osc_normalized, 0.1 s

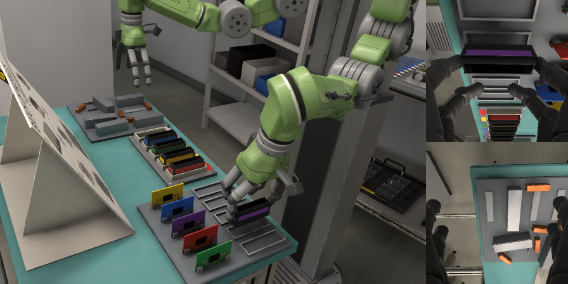R 451 -333 98, 0 0 -100, 0 100 0, 126, tips 18 -74 147, 18 74 147, -18 74 147, -18 -74 147. L 474 279 68, 0 -25 -97, 100 -2 1, 78, tips 18 48 146, 18 -45 147, -18 -24 145, -18 22 145. Base. Camera 890 718 542, -51 -70 -51, -84 54 10

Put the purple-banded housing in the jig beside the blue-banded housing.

[0.000, 0.000, 0.000, 0.000, 0.000, 0.000, -1.00, 0.000, 0.000, 0.000, 0.000, 0.000, 0.000, 0.000, 0.000, 0.000, 0.000, 0.000, 0.000, 0.008, -0.107, 0.037, 0.000, 0.000, 0.000, -0.01, 0.000, 0.013, 0.001, 0.000, -0.019, 0.004, 0.000, -0.015, 0.002, 0.000, 0.014, 0.002, 0.000, 0.000, 0.000]
